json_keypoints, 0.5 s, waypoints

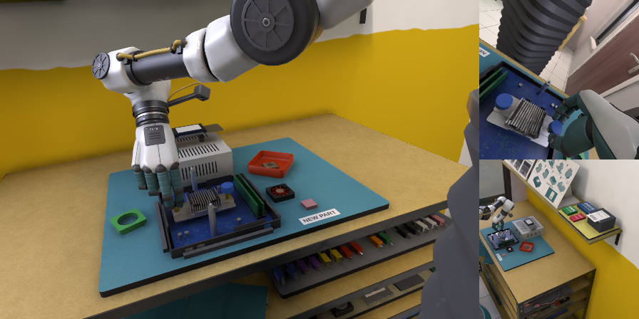R 500 -296 68, 0 0 -100, -50 87 0, 21, tips 15 28 124, 23 64 126, 7 63 126, -10 40 66, -21 39 59. Base. Camera 234 118 356, 28 -86 -42, -96 -27 -7
{"arm": {"points": [500.0, -295.2, 188.0, 510.3, -313.4, 68.1, 489.7, -277.8, 68.0], "thumb": [15.3, 27.6, 124.5], "index": [23.4, 64.2, 125.6], "middle": [6.7, 63.3, 125.7], "ring": [-9.6, 40.2, 66.1], "little": [-21.2, 39.2, 59.2]}, "base": [0.0, 0.0, 0.000]}

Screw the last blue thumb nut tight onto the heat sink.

{"arm": {"points": [499.7, -294.9, 188.1, 505.3, -305.0, 68.2, 494.0, -285.5, 68.1], "thumb": [16.8, 47.0, 118.7], "index": [22.6, 54.7, 122.4], "middle": [5.7, 53.5, 121.8], "ring": [-9.5, 40.2, 63.1], "little": [-21.2, 39.2, 56.2]}, "base": [-0.1, 0.0, 0.000]}
